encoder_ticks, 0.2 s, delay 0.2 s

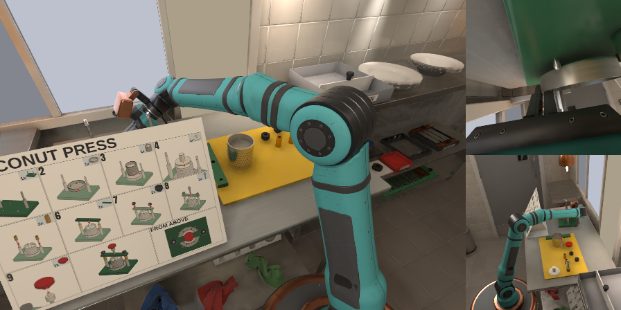R joints -23 18 89 59 69 -98, 742 478 56, -12 82 -56, -99 -15 -1, 5. Base. Camera 4 398 533, 70 -30 -64, -39 -92 1
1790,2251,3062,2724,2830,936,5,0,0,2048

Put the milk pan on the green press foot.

1790,2253,3066,2726,2827,932,0,0,0,2048
